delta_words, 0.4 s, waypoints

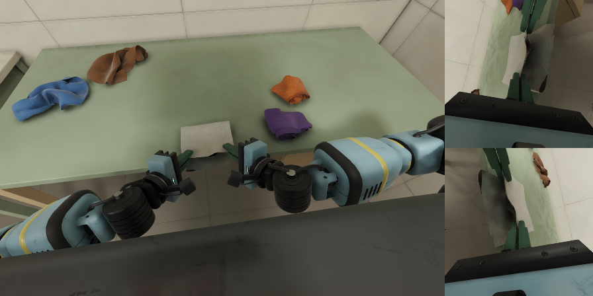R 16 430 266, -57 42 70, -6 -88 48, 3. L -94 436 247, 36 43 83, 8 87 -49, 3. Base. Head -8 58. Camera 1281, 0 85 53, 100 0 0

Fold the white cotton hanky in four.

R right 3 down 14 near 12 tipaway 7 tipleft 1 open 3 L right 2 down 15 near 11 tipaway 7 tipleft 1 open 3 B500500500 E500500
